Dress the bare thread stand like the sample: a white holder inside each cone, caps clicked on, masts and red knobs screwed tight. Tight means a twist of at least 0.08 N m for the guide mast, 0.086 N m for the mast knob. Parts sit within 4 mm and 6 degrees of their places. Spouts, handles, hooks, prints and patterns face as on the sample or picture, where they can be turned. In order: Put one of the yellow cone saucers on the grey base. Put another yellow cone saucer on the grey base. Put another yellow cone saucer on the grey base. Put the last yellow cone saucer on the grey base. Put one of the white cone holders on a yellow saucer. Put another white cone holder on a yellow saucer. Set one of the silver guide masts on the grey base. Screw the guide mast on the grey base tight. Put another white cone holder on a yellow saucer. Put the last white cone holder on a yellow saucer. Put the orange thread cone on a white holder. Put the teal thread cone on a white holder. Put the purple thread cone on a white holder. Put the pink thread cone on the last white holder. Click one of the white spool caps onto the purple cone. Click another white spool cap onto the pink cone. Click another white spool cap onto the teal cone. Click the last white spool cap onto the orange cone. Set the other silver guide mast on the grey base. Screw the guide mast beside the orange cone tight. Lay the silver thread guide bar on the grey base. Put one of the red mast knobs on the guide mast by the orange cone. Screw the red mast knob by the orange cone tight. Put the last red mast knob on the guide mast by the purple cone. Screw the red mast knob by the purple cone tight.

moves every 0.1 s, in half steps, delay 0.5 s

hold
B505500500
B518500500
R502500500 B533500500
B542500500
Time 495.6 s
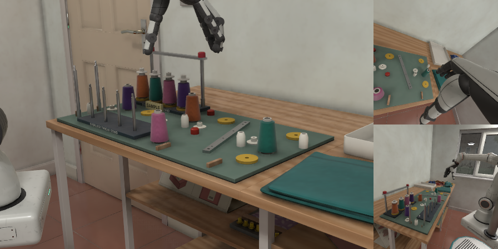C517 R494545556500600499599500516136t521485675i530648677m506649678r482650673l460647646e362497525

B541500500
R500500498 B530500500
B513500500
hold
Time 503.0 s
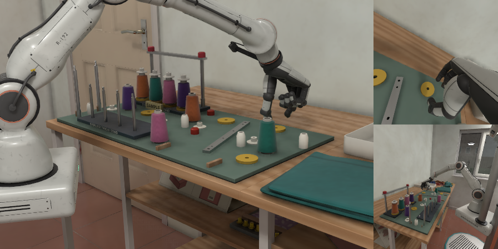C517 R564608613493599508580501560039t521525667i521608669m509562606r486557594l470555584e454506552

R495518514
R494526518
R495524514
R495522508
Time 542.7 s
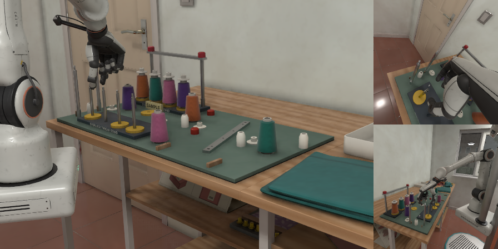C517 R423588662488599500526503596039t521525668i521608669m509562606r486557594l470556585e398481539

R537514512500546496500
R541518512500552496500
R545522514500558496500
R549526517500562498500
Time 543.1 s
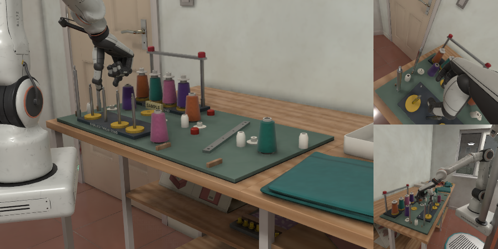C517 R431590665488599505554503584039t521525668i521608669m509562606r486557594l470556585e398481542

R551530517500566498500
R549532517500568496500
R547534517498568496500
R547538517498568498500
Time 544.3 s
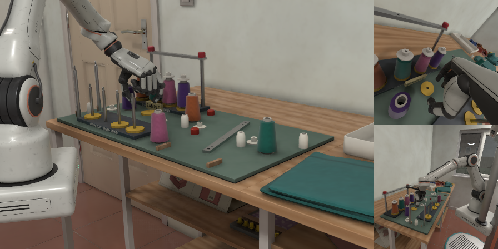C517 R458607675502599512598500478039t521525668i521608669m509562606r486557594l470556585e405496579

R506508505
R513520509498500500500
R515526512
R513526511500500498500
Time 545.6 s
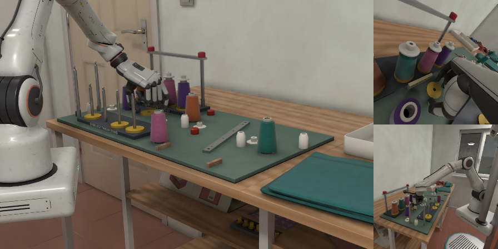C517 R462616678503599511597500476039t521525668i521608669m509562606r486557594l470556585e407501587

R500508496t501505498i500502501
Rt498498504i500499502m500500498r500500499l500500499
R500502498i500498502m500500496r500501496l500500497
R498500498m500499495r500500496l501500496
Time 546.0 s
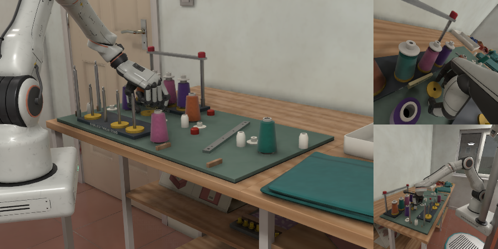C517 R462618678503599512597500475033t522528663i522603663m509562606r486557594l470556585e407501587

R498500496t499502498i501496497m500500496r500500496l501501496
R498500496m500500496r500501497
Rm500501497l500501498
R498496498t500503499i500498499r500501498
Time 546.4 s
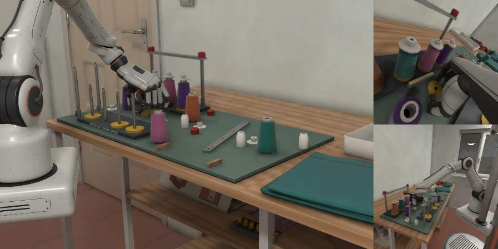C517 R462619678504599512597499475029t523532659i523602660m509562604r486557593l470556584e407502588

hold
R500494498i500498499
hold
R500494498t501503498i501497498m500500499l501500499
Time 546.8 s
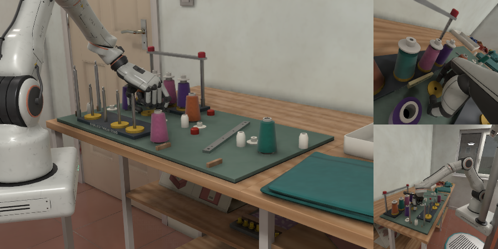C517 R462619678504599511597499475029t522531659i523600658m509562599r486558588l470557580e407502587

Rt501504498m500500498r500501498
Rt501505498i501496498m500500497l500501498
Rt501507496i501494498m500500497r499501497l500501498
Rt501508495i501493497m500501497r499501497l500501498
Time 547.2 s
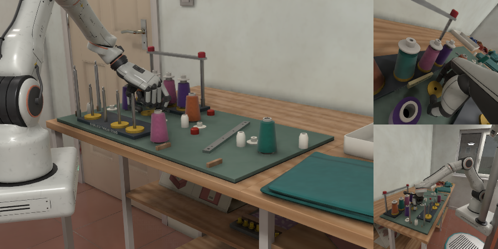C517 R462618678504599511597499475028t522532658i523600658m509562598r486558586l470557579e407502587

Ri501492497m500501497l500501498
R498496500t500509497m500501497r500501497l500501498
R498486498i501491497l500501498
R498472498
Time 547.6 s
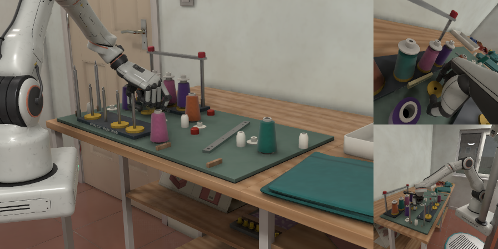C517 R462618678504599511597499475028t523532658i524600657m509562595r486559585l470558577e407501587

R496456496500504500500
R493446491500510500500m500500498r500501499l501500499
R482446480500524500500
R473452471500538500500
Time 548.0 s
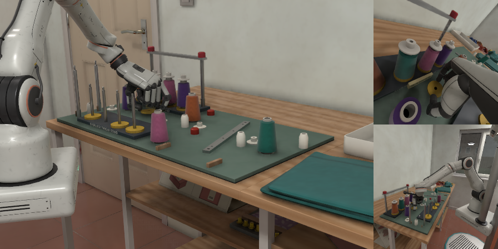C517 R462617678504599511597499475029t523531655i524600657m509564591r486560581l469559574e407501587

R465454466500546500500
R461454464498550502500
R461456462498552502500
R459458462498552502500
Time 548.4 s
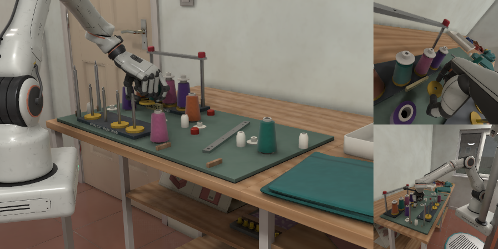C517 R461608677504599511595499470029t523531656i523600657m509564590r486561580l469560573e406499584

R458460460498552502500
R458462458498552502500
R458466456498552502500
R456470456498552502500
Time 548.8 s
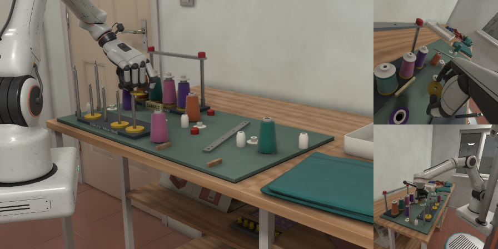C517 R454598670508599510579500439029t523531656i523600657m509564589r486561580l469560573e403498583

R454472455498552502500
R454474453498554502500
R454474453498554502500
R458478456498550502500
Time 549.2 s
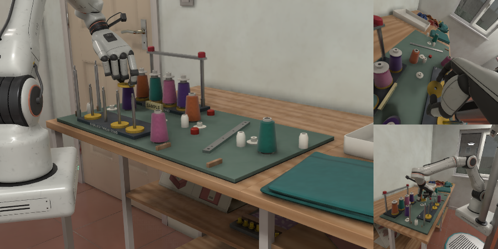C517 R445589661511599507550500414029t523531656i523600657m509564589r486561580l469560573e402498584

R469496465498536502500
R482514478498522502500
R491516489498512502500
R497506494
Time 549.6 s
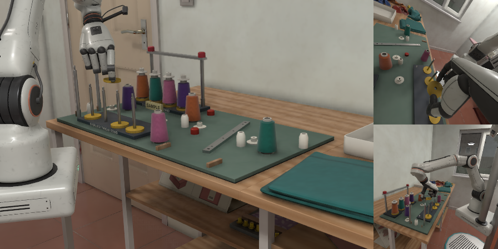C517 R435583652513599502513500401029t523531656i523600657m509564589r486561580l469560573e402497583

hold
hold
hold
hold
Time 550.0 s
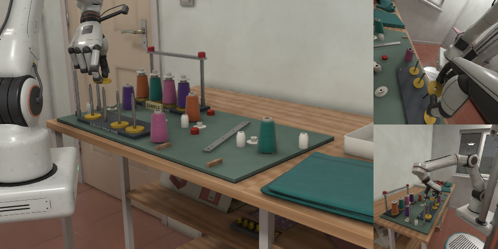C517 R429583646513599499490500400029t523531656i523600657m509564589r486561580l469560573e403496580

hold
R502500498
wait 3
R500506496499500492500
R502514496497500486500
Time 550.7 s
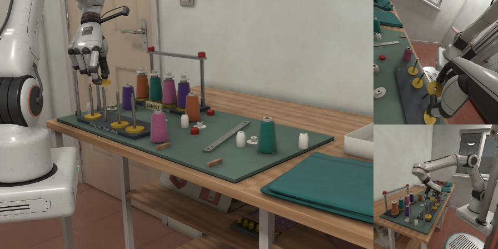C517 R429583645512599498489499401029t523531656i523600657m509564589r486561580l469560573e403496581

R502522498497500490500
R502528498
R500544498i502490496r499501499
R500558498
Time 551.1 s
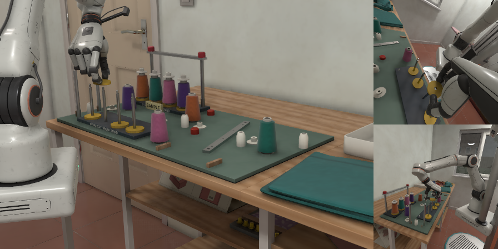C517 R429584645513599498489499401029t523531656i523600657m509564589r486561580l469560573e403496581

R500570498
R500572498
R500572498
R500566498
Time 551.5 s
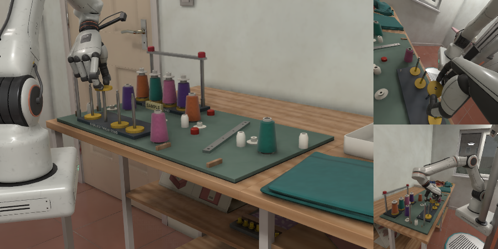C517 R430589645519598496489498401029t523531656i523600657m509564589r486561580l469560573e402498583

R500550498
R500532498
R500514498
hold
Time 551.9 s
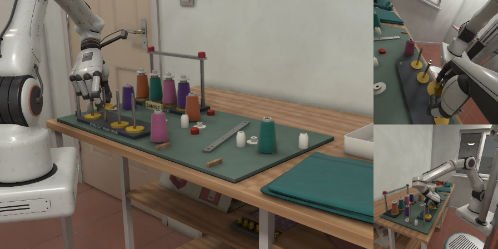C517 R430605645519598496489498401029t523531656i524600657m509564589r485561579l469560572e403501587

hold
R502496498t501507498i501493497
R502492498t500502499i500498499
R500490498t500500501i500501500l500500501
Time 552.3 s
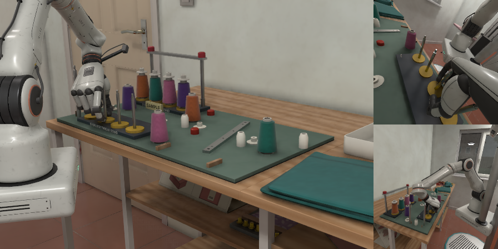C517 R430615645519598496489498401029t523531656i524600657m509564589r485561579l469560572e403504591

R500488498t498499502i500502500l500500501
R500490498t498498505i500502502l501500500
R500490498t497495510i498507511m500499505r500499502l500499502
Rt498497509i498507512m500498510r500497508l501497507
